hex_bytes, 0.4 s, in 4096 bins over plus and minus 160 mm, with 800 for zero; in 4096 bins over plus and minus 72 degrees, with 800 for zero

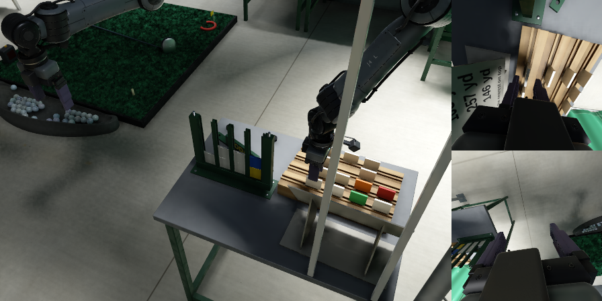R -512 665 859, 0 100 0, -90 0 43, 94. L 214 895 760, 0 100 0, 47 0 88, 32. Base. Camera 1022, -4 72 69, 100 6 0

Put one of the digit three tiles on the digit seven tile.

8008008008008008000007FF80492C80080080FFFF800800800
